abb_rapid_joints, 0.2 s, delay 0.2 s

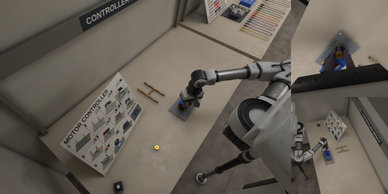R joints 92 96 -102 143 -96 78 -103, 511 -108 94, 1 0 -100, 43 90 1, 28. Torso joints 685. Base. Camera 291 412 900, 42 -38 -83, -64 -77 2
MoveAbsJ [92.2,95.9,-101.8,143.4,-96.4,77.8,-103.1], vmax, fine, tool0;
g_MoveTo 27.9;
Set_torso [684.7];
Set_base [0.0,0.0,0.0];

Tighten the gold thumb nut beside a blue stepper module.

MoveAbsJ [92.0,97.8,-102.1,143.3,-95.3,76.0,-143.0], vmax, fine, tool0;
Set_base [0.1,0.1,0.0];
